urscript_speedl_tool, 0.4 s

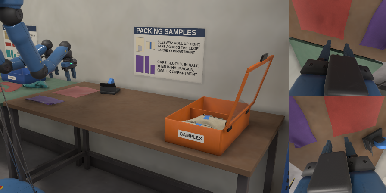R -509 422 1995, 10 98 14, 55 -17 82, 42. L -661 421 2098, 10 98 15, -54 18 -82, 44. Base. Camera 560, 0 27 96, 100 0 0

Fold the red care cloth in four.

speedl(in_tool([-0.001, -0.016, 0.089, 0.00, 0.00, 0.00]), a=5) # right
rq_move(140) # right
speedl(in_tool([-0.002, 0.018, 0.091, 0.00, 0.00, 0.00]), a=5) # left
rq_move(135) # left
set_base([0.000, 0.000, 0.000])
